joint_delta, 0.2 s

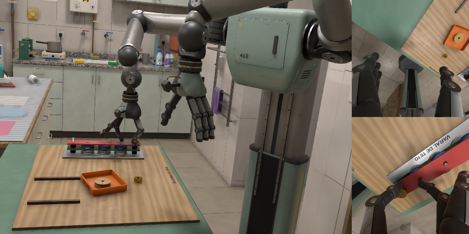R joints 99 73 -126 122 -64 -12 -161, 376 -373 80, 1 0 -100, 44 -90 0, 33, tips 0 -26 145, 23 99 133, 0 24 146, -23 101 130. L joints 117 15 -118 95 -67 24 -101, 541 64 263, 0 0 -100, 0 -100 0, 126, tips 0 76 145, 23 -74 147, 0 -74 147, -23 -74 147. Torso joints 877. Base. Camera 1248 708 527, -70 -67 -24, -71 70 9

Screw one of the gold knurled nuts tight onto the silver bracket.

R505504494501499502438487t500502500i500503497m500500500r500500500 L500498500498499501499500 B500500500
